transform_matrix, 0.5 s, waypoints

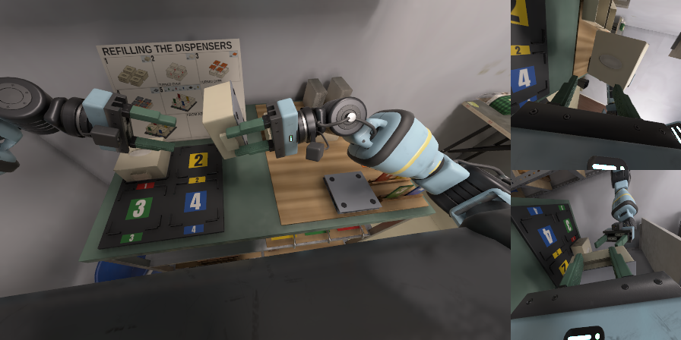R 435 -6 1049, 1 98 -20, -1 20 98, 47. L 477 135 1049, -1 -92 -39, 0 -39 92, 65. Base. Head -8 55. Camera 184 -10 1303, 57 -8 -82, -14 -99 0
right matrix: -1.000 -0.009 0.007 0.435 0.005 0.199 0.980 -0.006 -0.010 0.980 -0.199 1.049; gripper: 0.047
left matrix: 1.000 -0.002 -0.011 0.477 -0.011 -0.392 -0.920 0.135 -0.002 0.920 -0.392 1.049; gripper: 0.065
base: 0.000 0.000 0.000
head: -0.138 0.959

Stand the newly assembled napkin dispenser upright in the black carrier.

right matrix: -1.000 -0.007 0.014 0.449 0.014 0.003 1.000 -0.027 -0.007 1.000 -0.003 1.067; gripper: 0.030
left matrix: 1.000 -0.002 -0.004 0.451 -0.004 -0.099 -0.995 0.052 0.001 0.995 -0.099 1.064
